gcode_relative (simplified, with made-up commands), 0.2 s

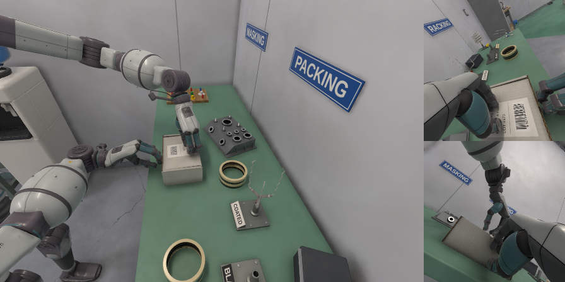R 551 241 848, 76 10 -64, 64 8 77, 20, tips 21 38 153, 30 78 154, 6 77 154. L 681 281 900, 1 0 -100, -55 84 -1, 25, tips 21 -36 153, 30 -81 154, 6 -81 154. Base. Camera 776 -308 1400, 0 78 -62, 100 2 2

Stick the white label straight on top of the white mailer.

T1 G91 G1 X0.0 Y0.0 Z0.0 A0.0 B0.0 C0.0 S20.2
T2 G91 G1 X-12.6 Y-1.1 Z-0.8 A0.0 B0.0 C0.0 S26.6
